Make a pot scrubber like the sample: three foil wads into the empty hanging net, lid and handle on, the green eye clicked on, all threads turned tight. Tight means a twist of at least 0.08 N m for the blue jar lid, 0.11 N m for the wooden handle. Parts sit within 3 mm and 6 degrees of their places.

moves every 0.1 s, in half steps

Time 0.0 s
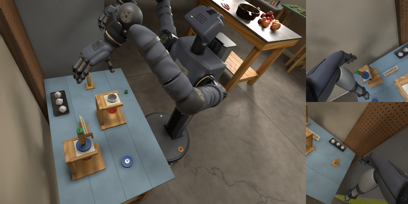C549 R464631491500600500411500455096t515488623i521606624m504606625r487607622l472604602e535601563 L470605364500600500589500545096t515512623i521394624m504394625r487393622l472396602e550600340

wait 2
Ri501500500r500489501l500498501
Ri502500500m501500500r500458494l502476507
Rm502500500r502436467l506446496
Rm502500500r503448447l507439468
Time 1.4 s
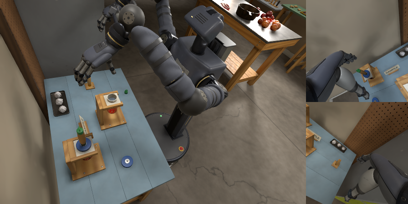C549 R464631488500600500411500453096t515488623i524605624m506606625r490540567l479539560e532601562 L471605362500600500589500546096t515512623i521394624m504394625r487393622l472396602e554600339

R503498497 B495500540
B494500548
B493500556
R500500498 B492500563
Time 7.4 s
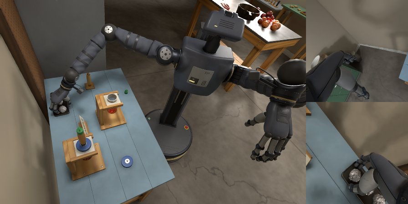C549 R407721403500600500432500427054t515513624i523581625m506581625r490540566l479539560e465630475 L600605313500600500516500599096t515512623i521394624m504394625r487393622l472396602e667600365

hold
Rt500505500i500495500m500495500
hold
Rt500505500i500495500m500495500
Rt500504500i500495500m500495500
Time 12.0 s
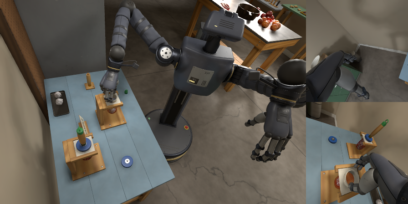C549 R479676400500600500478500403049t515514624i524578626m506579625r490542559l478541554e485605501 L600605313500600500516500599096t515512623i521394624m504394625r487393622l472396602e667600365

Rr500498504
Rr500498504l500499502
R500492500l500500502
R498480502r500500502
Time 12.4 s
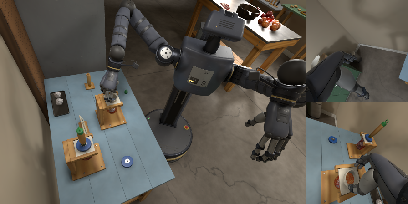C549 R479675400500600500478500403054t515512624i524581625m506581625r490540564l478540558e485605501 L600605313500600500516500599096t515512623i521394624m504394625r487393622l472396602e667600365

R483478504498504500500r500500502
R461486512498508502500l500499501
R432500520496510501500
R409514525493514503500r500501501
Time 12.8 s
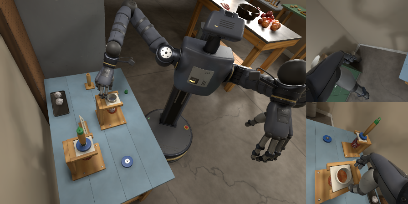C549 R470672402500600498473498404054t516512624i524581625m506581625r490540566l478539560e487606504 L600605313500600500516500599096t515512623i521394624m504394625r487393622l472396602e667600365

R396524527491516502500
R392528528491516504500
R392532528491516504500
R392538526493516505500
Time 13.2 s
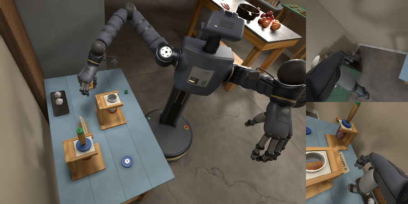C549 R449678407498600492463492408054t515512624i524581625m506581625r490540566l478539560e485612506 L600605313500600500516500599096t515512623i521394624m504394625r487393622l472396602e667600365

R393542524492514507500
R395544522491514506500
R397548521491514506500
R398552519491512506500
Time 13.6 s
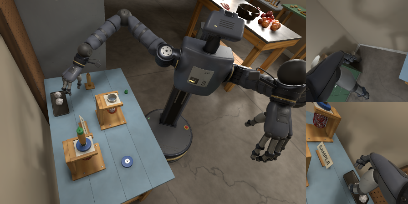C549 R425687412493599486453484413054t515512624i524581625m506581625r490540566l478539560e480621503 L600605313500600500516500599096t515512623i521394624m504394625r487393622l472396602e667600365

R401558516491510506500
R405566512492508507500
R422566510492506507500
R448560505495504505500
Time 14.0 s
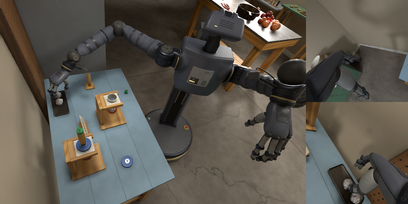C549 R402703416488597479448476418054t515512624i524581625m506581625r490540566l478539560e474637498 L600605313500600500516500599096t515512623i521394624m504394625r487393622l472396602e667600365

R473544502497502503500
R490518500
hold
R502498500
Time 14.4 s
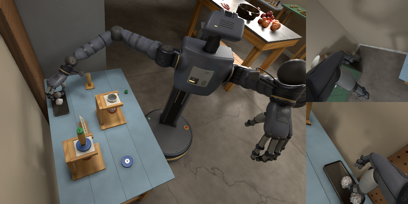C549 R398708416486597478448474419054t515512624i524581625m506581625r490540566l478539560e472642495 L600605313500600500516500599096t515512623i521394624m504394625r487393622l472396602e667600365

hold
hold
R500522500
R502544500
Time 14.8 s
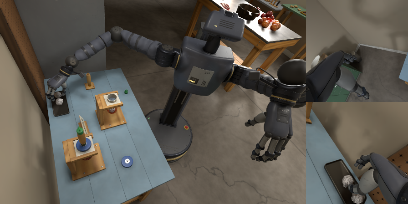C549 R398710416486597478448474419054t515512624i524581625m506581625r490540566l478539560e472643495 L600605313500600500516500599096t515512623i521394624m504394625r487393622l472396602e667600365

R500550500
R500546500
R500528500
hold
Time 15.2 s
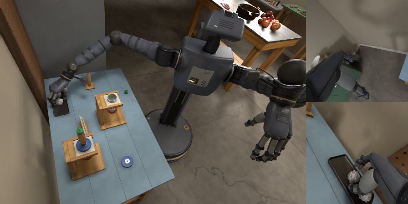C549 R398720416486597478448474419054t515512624i524581625m506581625r490540566l478539560e472649493 L600605313500600500516500599096t515512623i521394624m504394625r487393622l472396602e667600365

hold
hold
hold
Rt500505500i500495500m500495500
hold
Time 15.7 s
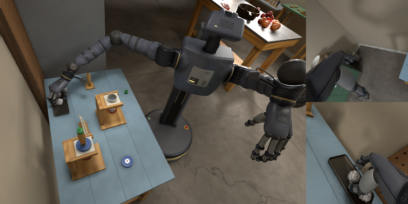C549 R398720416486597478448474419049t516514624i524579625m506579625r490540566l478539560e472649493 L600605313500600500516500599096t515512623i521394624m504394625r487393622l472396602e667600365

Rt499505500i500495500m500495500
Rt499504500i500495500m500495500
Rt500504500i500495500m500495500
Rt500504500i500495500m500495500
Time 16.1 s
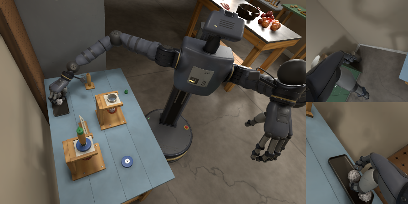C549 R398720416486597478448474419038t515519624i524572625m506572625r490540566l478539560e472649493 L600605313500600500516500599096t515512623i521394624m504394625r487393622l472396602e667600365

Rt500504500i500495500m500495500
Rt500504500i500495500m500495500
Rt500499500i500494500m500498500
Rt500503499i499498499r500500499
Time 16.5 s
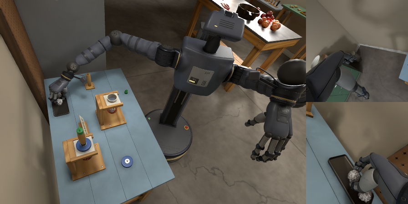C549 R398719416486597478448474419034t515520625i524568626m506569626r490540566l478539560e472649493 L600605313500600500516500599096t515512623i521394624m504394625r487393622l472396602e667600365

Rt501508499i499498499m500497499r500500497l501501498
Ri499499499m500498499
R502484500t500506499r500500497l501500497
R502456500i500497500m500497499r500500497l500500498
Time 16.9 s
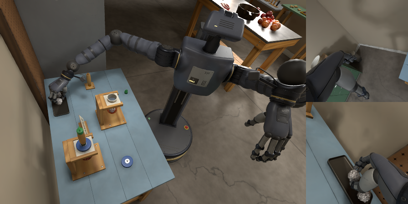C549 R398717416486597478448474419032t515522624i523569625m506569625r491540563l479539557e472648494 L600605313500600500516500599096t515512623i521394624m504394625r487393622l472396602e667600365

R515428499l500500498
R536406495502496498500r499500497l500501498
R557400490505494497500t500506499r499501498l500501498
R575406485505492495500t500507499i500496499m500496499
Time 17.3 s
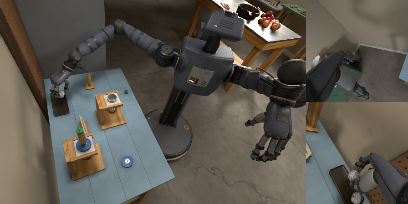C549 R408697415488597480450477417032t515522624i524569626m506569625r490541560l479540554e475634499 L600605313500600500516500599096t515512623i521394624m504394625r487393622l472396602e666600365

R588416482507490495500t501508499r500501498l500501498
R596426482507488495500r500501498
R600434481507488495500i499496499m500496499
R603438479507488495500r500501499
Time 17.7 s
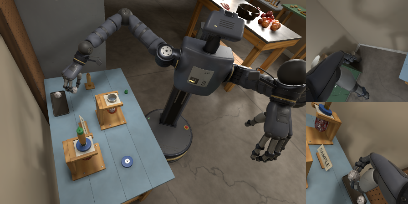C549 R429681411492599485457483412031t515522624i524568626m506569625r490542558l478541553e482619505 L600605313500600500516500599096t515512623i521394624m504394625r487393622l472396602e666600365

R607444478508486493500
R609450476509486494500
R609456476509486494500
R612462475509486494500
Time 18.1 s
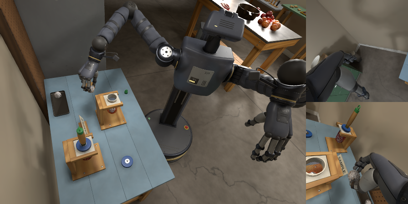C549 R454670406496600492466491406031t515522624i524568626m506569625r490542558l478541553e488609507 L600605313500600500516500599096t515512623i521394624m504394625r487393622l472396602e667600365

R613470471509484494500e508468490
R609478470509484496500
R591494475509486496500
R563512481507490495500
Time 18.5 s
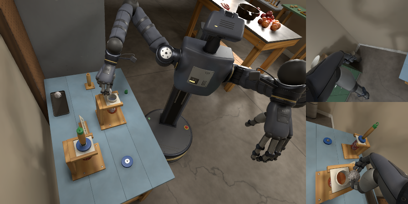C549 R474667401499600499475498403031t515522624i524568625m506569625r490542558l478541553e488603503 L600605313500600500516500599096t515512623i521394624m504394625r487393622l472396602e666600365

R535530487
R511542494500498498500
R502538500
R500518500
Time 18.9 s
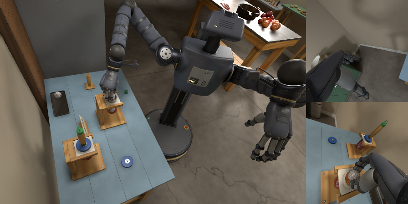C549 R479674400500600500478500403031t515522624i524568625m506568625r490542558l478541553e486603500 L600605313500600500516500599096t515512623i521394624m504394625r487393622l472396602e666600365

hold
hold
hold
Rt500504500i500499500m500499500
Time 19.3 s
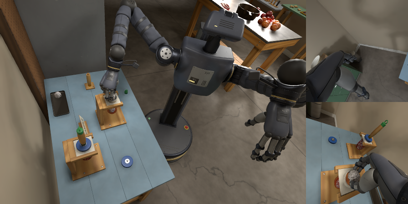C549 R479675400500600500477500403031t515521625i524567625m506568625r490542558l478541553e486603500 L600605313500600500516500599096t515512623i521394624m504394625r487393622l472396602e666600365

Rt500501500i500501500m500501500
Rt500499500i500502500m500502500
Rt500498500i500503500m500503500
Rt500497500i500504500m500504500
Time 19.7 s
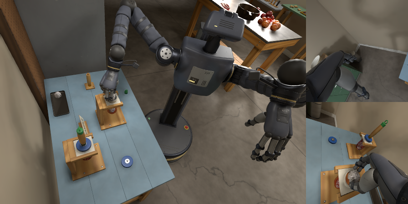C549 R479675400500600500477500403035t515519625i524569625m506570625r490542558l478541553e485603500 L600605313500600500516500599096t515512623i521394624m504394625r487393622l472396602e667600365

Rt500493499i500509500m500509500r500500502l500500501
Rt500490499i500511500m500510500l500500503
Rt500494500m500508500r500497504l501498505
Rt500499500i500504500r500498504
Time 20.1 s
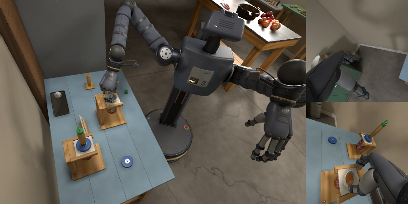C549 R479675400500600500478500403055t515510624i524580625m506580625r490542560l478541556e485603500 L600605313500600500516500599096t515512623i521394624m504394625r487393622l472396602e667600365

Rr500498504
R500492502l500500502
R496480501500502500500r500500502l500500502
R482478506500512500500r500500502
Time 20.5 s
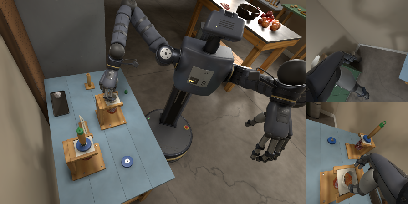C549 R478672400500600500476500403054t515512624i524581625m506581625r490540565l479539559e486602500 L600605313500600500516500599096t515512623i521394624m504394625r487393622l472396602e667600365

R466488513500524500500
R447500519500536500500
R427512527500546500500r500501501
R416518531500552502500
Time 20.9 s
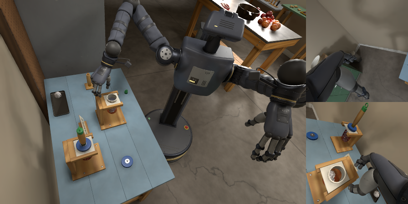C549 R464673405501600500448500415054t515512624i524581625m506581625r490540566l479539560e489598501 L600605313500600500516500599096t515512623i521394624m504394625r487393622l472396602e666600365

R414520531500556502500
R414522531500556500500
R414526531500554500500
R412528530502554502500
